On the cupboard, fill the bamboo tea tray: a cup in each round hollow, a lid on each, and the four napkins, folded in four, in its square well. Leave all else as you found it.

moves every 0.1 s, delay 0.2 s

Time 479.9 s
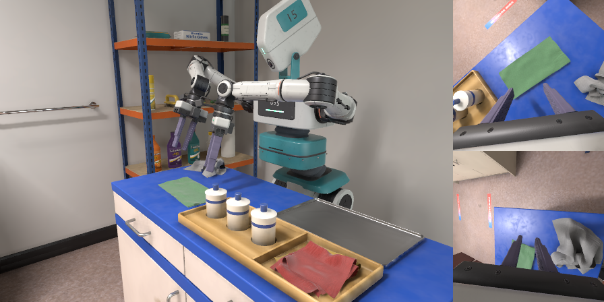C515 R454582564468591474577541549034e469503654 L485588513474596486486510599080e568523483

R493499507502501498500 L488500506505485498505
R493499506502501499500 L488501506504486499500
R493499506503501499503 L488500505504486499505
R493499506503501499500 L488500505504486498500
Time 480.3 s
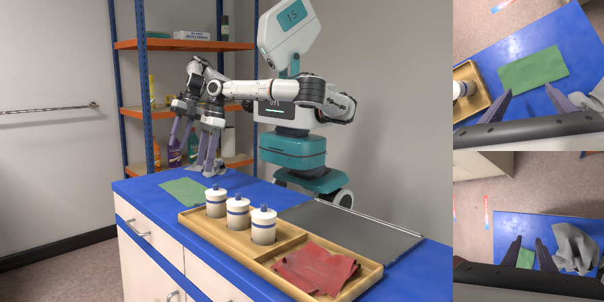C515 R451581566470593478578538550037e469503655 L481588516480597488465504594090e561523487

R493500505502500499500 L488500506504486498500
R495500503501500499500 L492500504
L497500501501498501500
L500500499500500501500
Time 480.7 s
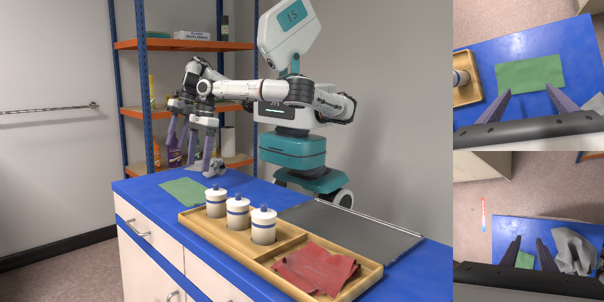C515 R448581569471594481579534551040e469504655 L476588518485598490447500585095e555524493

R500500500
hold
hold
hold
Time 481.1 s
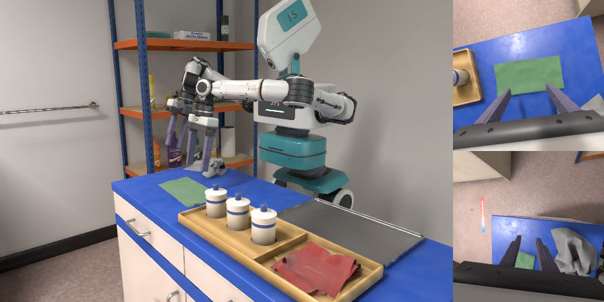C515 R448581569471594481579534551040e469504656 L475588518484598490446500584095e554524493

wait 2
L501508501
L501516502
L501519501
L501518501
L501518502
